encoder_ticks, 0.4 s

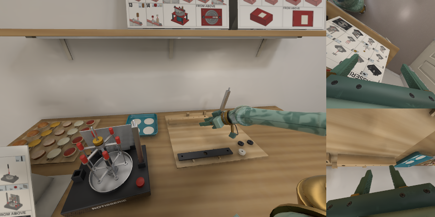R joints 64 95 -80 111 93 -24 3, 470 -455 1023, 72 24 -66, -31 95 0, 45. L joints 124 63 -95 50 149 -151 49, 449 601 1245, 0 0 -100, -1 100 0, 110. Torso joints 381. Base. Head -25 34. Camera 132 -37 1437, 76 -35 -55, -42 -91 0
2774,3128,1138,3309,3109,1778,2082,45,3454,2764,967,2616,3741,331,2601,110,381,0,0,2048,1767,2429

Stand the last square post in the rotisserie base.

2758,3119,1162,3191,3012,1746,2275,45,3454,2764,967,2616,3741,331,2602,110,381,0,0,2048,1766,2430
